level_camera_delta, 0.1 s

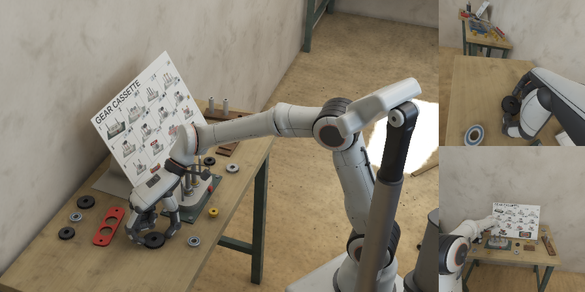R -183 1235 1165, 2 96 -27, -90 -10 -43, 34, tips 23 28 163, 22 104 164, 9 61 105, -14 57 94, -30 55 85. Base. Camera 1246, 0 62 79, 100 1 0

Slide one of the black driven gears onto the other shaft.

R500508500499500501494t500505492i501496493m500500500r500500500l500500500 B500500500
